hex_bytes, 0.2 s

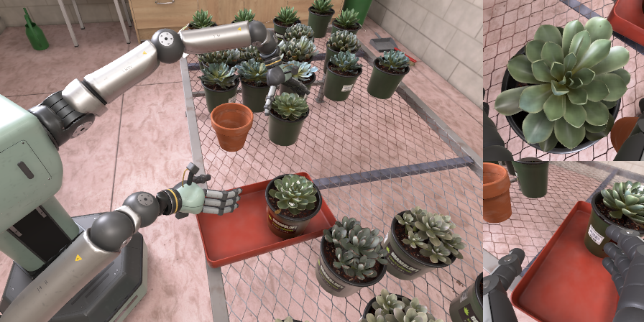R -38 633 469, 68 43 59, 70 -17 -69, 102, tips 0 -60 145, 23 59 147, 0 59 147, -23 60 147. L 191 648 869, 38 82 -43, -74 -1 -67, 126, tips 0 99 128, 23 -99 131, 0 -98 131, -23 -99 131. Camera 801, 2 74 67, 100 -3 0

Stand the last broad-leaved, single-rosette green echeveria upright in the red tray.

90561676B8878807C708C8007BC8098008598028008598028008578027E2802876800800800000800800800800800800800800800800800800
